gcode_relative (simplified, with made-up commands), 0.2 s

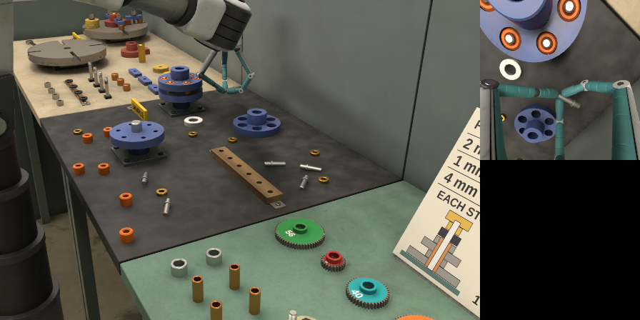R 647 40 34, 0 0 -100, 98 -19 0, 7, tips 0 -9 165, 9 5 166, -9 4 166. Base. Camera -303 -942 524, 64 63 -44, 70 -71 1

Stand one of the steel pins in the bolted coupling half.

G91 G1 X0.0 Y0.0 Z0.0 A0.0 B0.0 C0.0 S0.0
